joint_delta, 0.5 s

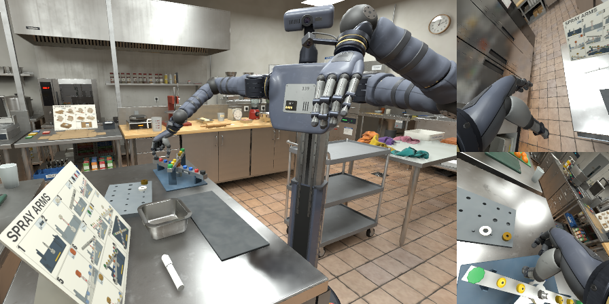R joints 84 107 -113 111 39 -55 90, 330 -616 1047, 0 1 -100, 49 -87 -1, 31, tips 15 15 125, 15 79 126, 6 43 74, -10 41 65, -22 39 60. L joints 81 49 -53 107 63 -97 47, 563 238 1328, 0 0 -100, -100 0 0, 96, tips 15 12 123, 21 -106 124, 4 -106 125, -13 -107 122, -28 -104 102. Torso joints 888. Base. Camera 1100 383 1392, -77 -58 -26, -60 80 1

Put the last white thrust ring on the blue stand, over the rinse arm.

R456304457346480633510500t500500500i500500500m500500500r500499500l500500500 B500500500
